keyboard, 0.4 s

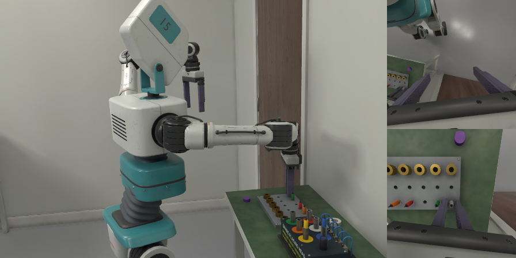R 351 622 1444, 0 100 0, 5 0 100, 22. L -12 309 1732, 0 100 0, -46 0 89, 128. Base. Camera 652, -1 23 97, 100 5 0

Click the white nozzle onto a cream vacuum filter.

R> x22
